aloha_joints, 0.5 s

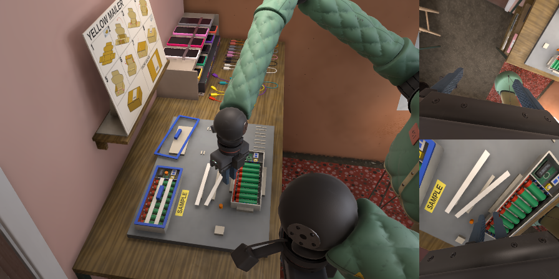R joints 125 12 -125 100 -57 62 115, 722 84 82, -1 0 -100, -73 -69 1, 19. L joints 146 72 -121 104 111 -108 31, 631 537 324, 0 0 -100, 0 -100 0, 110. Torso joints 491. Camera 741 787 865, 4 -74 -67, -100 -4 -2
[2.542, 1.251, -2.111, 1.818, 1.935, -1.879, 0.544, 1.00, 2.186, 0.215, -2.186, 1.750, -0.987, 1.085, 2.007, 0.17, 0.491]

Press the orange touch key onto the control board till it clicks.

[2.544, 1.251, -2.110, 1.821, 1.937, -1.879, 0.547, 1.00, 2.080, 0.135, -2.104, 1.624, -1.044, 1.139, 1.642, 0.17, 0.491]
